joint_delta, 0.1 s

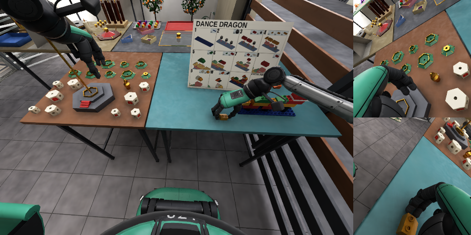R joints 68 59 -67 98 106 -67 -62, 478 -184 796, -1 0 -100, -1 100 0, 38, tips 15 19 124, 24 72 126, 7 73 125, -10 40 66, -21 40 59. L joints 106 73 -79 121 66 -86 62, 513 286 1000, 0 1 -100, -96 -27 0, 60, tips 15 -9 125, 23 -84 126, 6 -84 125, -10 -41 66, -22 -39 60. Torso joints 190. Base. Head 3 44. Camera 162 4 1225, 57 4 -82, 5 -100 -1

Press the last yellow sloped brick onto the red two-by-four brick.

R500501500501500501500491t500504500i500494500m500495500r500500500l500500499 L500500500500500500500501t500499500i500500500m500500500r500500499l500500500 B500500500
